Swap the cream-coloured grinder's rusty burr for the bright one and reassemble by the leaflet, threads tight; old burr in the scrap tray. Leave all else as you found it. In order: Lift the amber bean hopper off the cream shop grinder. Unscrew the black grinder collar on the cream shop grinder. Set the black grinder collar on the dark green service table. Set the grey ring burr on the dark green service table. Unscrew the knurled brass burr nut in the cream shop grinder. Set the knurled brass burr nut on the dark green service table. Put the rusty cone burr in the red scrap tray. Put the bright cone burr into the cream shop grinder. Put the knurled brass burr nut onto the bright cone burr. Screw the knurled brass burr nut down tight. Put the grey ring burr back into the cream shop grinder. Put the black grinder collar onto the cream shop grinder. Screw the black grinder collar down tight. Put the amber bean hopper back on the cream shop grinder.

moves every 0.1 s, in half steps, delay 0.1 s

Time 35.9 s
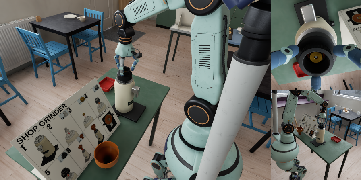C541 R491616424500600500402500479064t500460647i535520646m466520646e549518370

R500500500502612499500
R500500500502612499500
R500500500501612502500
R500500500501612502500
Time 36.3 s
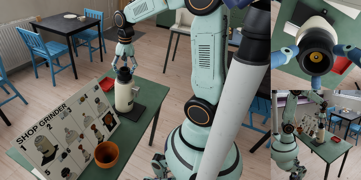C541 R491616424500600500419500559064t500460647i535520646m465520647e549518370

R500500500500612500500
R500500500500612500500
R500500500502612499500
R500500500502612499500
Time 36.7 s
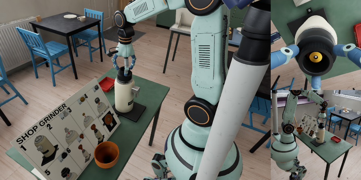C541 R491616424500600500492500600064t500460647i535520646m465520647e549518370

R500500500501612502500
R500500500501604502500
R500500500500564500500
R500500500500522500500
